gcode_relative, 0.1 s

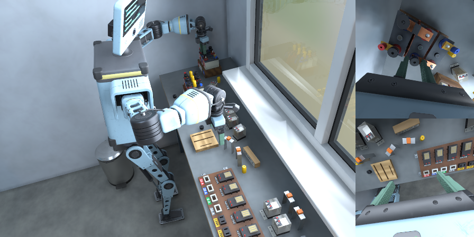R 332 -436 250, 0 1 -100, 0 -100 -1, 110. L 536 457 167, 0 0 -100, 21 -98 0, 31. Base. Camera 96 -1275 1113, 7 76 -65, 96 -22 -15

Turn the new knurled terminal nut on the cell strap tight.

T2 G91 G1 X0.1 Y-0.2 Z0.4 A0.0 B0.0 C12.2 S31.2
